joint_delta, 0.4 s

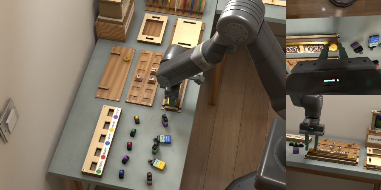R joints 2 46 95 0 39 167, 520 -78 39, 0 0 -100, -19 98 0, 31. Torso joints 465. Camera 250 849 1432, 22 -53 -82, -93 -36 -2

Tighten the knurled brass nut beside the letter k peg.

R499501499498502121500
